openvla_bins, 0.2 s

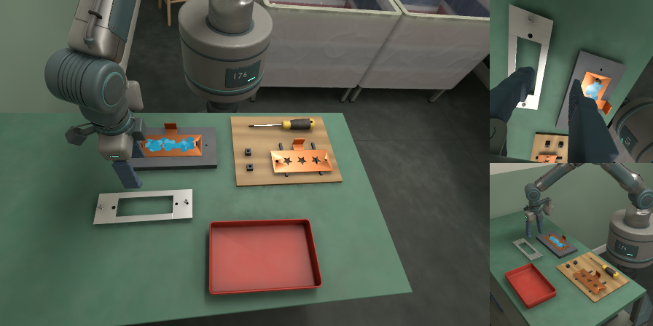R -252 -16 584, -12 40 91, -8 -91 39, 61. Base. Camera 604, 11 -52 -85

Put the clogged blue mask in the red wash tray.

140 99 146 119 128 127 148 128 128 128
